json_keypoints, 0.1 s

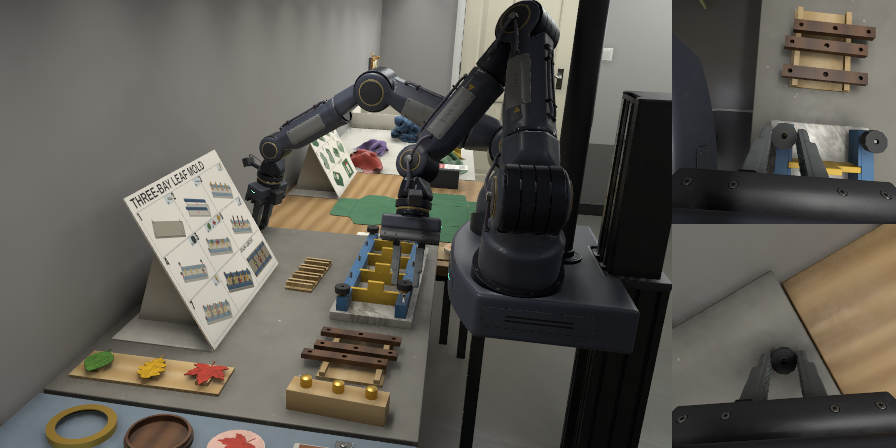R 686 -337 21, 23 -11 -97, -41 -91 0, 29. L 259 120 91, 1 44 -90, 100 -2 0, 28. Base. Camera 191 1263 570, 17 -94 -31, -98 -19 3
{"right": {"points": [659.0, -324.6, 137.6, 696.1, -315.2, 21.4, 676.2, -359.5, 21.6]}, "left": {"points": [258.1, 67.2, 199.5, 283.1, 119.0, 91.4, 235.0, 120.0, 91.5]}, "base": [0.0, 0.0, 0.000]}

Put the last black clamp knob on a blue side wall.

{"right": {"points": [659.3, -324.8, 154.2, 690.7, -328.4, 38.0, 682.4, -346.9, 38.1]}, "left": {"points": [258.2, 67.1, 199.5, 269.1, 119.2, 91.5, 249.1, 119.6, 91.5]}, "base": [-0.1, -0.1, 0.000]}
